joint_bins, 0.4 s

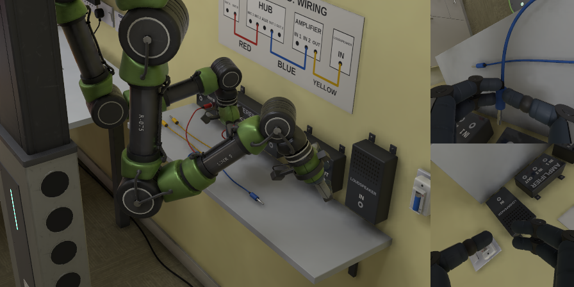R joints 42 -12 142 0 -98 -92, 410 -393 258, 72 22 -66, 23 82 53, 23, tips 0 -21 129, 12 19 131, -12 19 131. L joints -15 7 97 -5 -99 -96, 486 36 80, -14 -56 -82, 34 75 -57, 2, tips 0 9 125, 12 -9 130, -12 -13 132. Torso joints 682. Base. Camera -520 -1276 1070, 50 71 -50, 82 -57 1

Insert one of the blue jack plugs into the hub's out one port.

128 128 128 128 128 128 47 128 128 128 128 128 128 128 128 128 147 139 108 147 120 158 0 128 128 128 128 128 128 128 128 128 128 128 128 128
